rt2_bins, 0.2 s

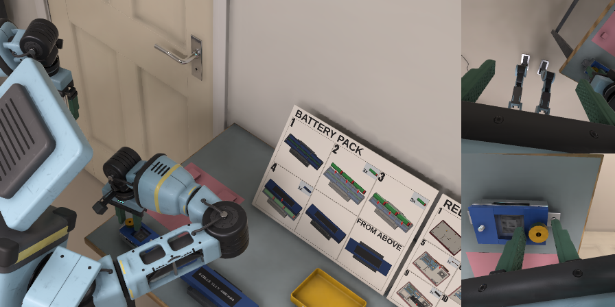R 404 -164 903, 0 0 -100, 4 100 0, 36. L 466 61 1153, 0 0 -100, 0 -100 0, 110. Base. Camera -590 -871 2437, 63 27 -73, 42 -91 2

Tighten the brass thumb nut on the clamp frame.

0 128 128 128 128 128 206 172 128 128 128 128 128 128 0 128 128 128
